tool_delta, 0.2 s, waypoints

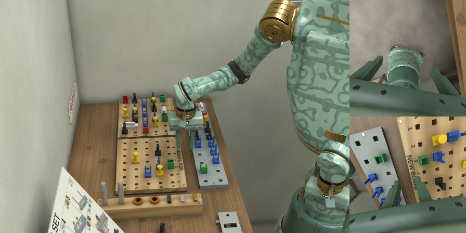R 35 879 1258, -1 100 0, -100 -1 -8, 34. L 401 875 891, 0 100 0, -85 0 52, 110. Base. Camera 1774, 0 52 85, 100 0 0

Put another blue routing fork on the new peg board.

R504436502501500500500 L500500500500500500500 B500500500
